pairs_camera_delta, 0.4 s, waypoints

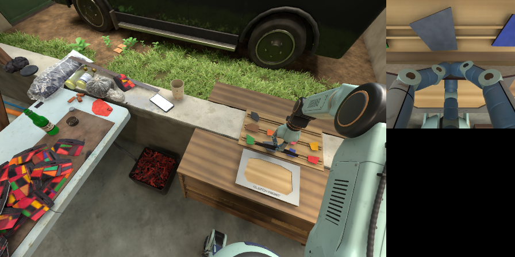R 414 90 810, -6 66 75, 63 60 -48, 1, tips 0 -7 146, 6 3 146, -10 6 147. Base. Camera 808, 0 -54 -84

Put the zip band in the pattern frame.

position x=-38 y=+71 z=-41 rotation rx=-9.8 ry=-3.2 rz=+2.1 grip=-1 thumb thumb_x=+0 thumb_y=+8 thumb_z=-4 index index_x=-10 index_y=-6 index_z=-6 middle middle_x=+11 middle_y=-7 middle_z=-7
